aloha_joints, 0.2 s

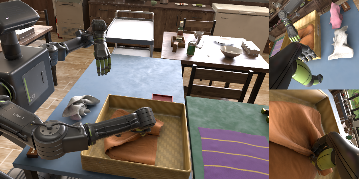R joints 88 23 -87 58 127 -71 -98, 582 -47 27, 28 21 -94, -50 86 4, 3, tips 16 42 121, 21 57 123, 4 61 124, -12 59 121, -28 61 109. L joints 79 75 -43 129 116 -83 -7, 315 219 169, 0 1 -100, -41 91 1, 52, tips 15 -14 124, 21 -80 125, 4 -80 125, -12 -81 122, -28 -83 109. Torso joints 243. Base. Camera 625 -737 667, -11 85 -52, 99 16 5
[1.374, 1.310, -0.755, 2.245, 2.032, -1.446, -0.123, 0.54, 0.015, -0.014, 0.124, 0.021, -0.080, 0.125, 0.004, -0.080, 0.125, -0.012, -0.081, 0.122, -0.028, -0.083, 0.109, 1.532, 0.399, -1.524, 1.014, 2.222, -1.237, -1.715, 0.03, 0.016, 0.042, 0.121, 0.021, 0.057, 0.123, 0.004, 0.061, 0.124, -0.012, 0.059, 0.121, -0.028, 0.061, 0.109, 0.243, 0.000, 0.000, 0.000]

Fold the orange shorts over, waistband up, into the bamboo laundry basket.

[1.374, 1.310, -0.755, 2.245, 2.032, -1.446, -0.123, 0.54, 0.015, -0.013, 0.124, 0.021, -0.080, 0.125, 0.004, -0.080, 0.125, -0.012, -0.082, 0.122, -0.028, -0.083, 0.109, 1.532, 0.398, -1.525, 1.023, 2.219, -1.232, -1.707, 0.00, 0.016, 0.044, 0.121, 0.021, 0.056, 0.124, 0.004, 0.060, 0.125, -0.012, 0.058, 0.121, -0.028, 0.061, 0.109, 0.243, 0.000, 0.000, 0.000]
